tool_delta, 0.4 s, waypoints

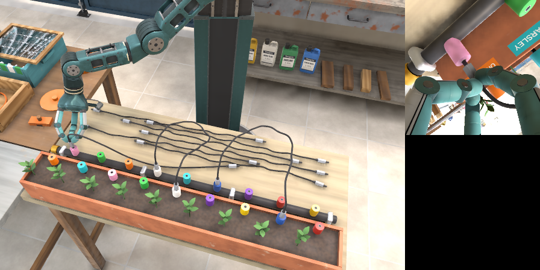R -435 887 701, -7 62 -78, 20 -76 -62, 2, tips 0 4 141, 10 6 151, -10 6 151. Base. Camera 982, 0 78 63, 100 0 0

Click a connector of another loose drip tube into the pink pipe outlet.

R504486507501500500548t500519483i457475448m543475448 B500500500
